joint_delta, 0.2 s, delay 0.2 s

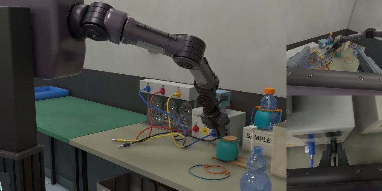R joints 52 61 -79 69 -33 -20 107, 583 -485 56, 47 -18 -86, -35 -94 1, 12. L joints 30 67 -18 108 -43 48 -109, 489 160 479, 15 -99 -7, -98 -16 13, 110. Torso joints 811. Base. Camera -958 -907 522, 87 45 -18, 46 -89 0

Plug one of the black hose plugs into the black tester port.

R489517504529516487508518 L494503506505503500503500 B501500501
